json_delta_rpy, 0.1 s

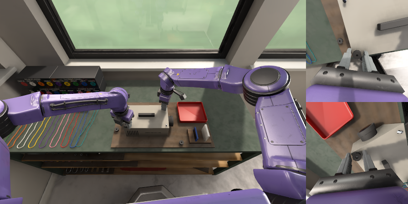R 565 -122 127, 0 0 -100, -89 46 0, 35. L 465 101 127, 0 0 -100, -47 -88 0, 35. Base. Head -6 52. Camera 125 -7 727, 62 -6 -78, -10 -100 0

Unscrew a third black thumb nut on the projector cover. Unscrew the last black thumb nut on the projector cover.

{}
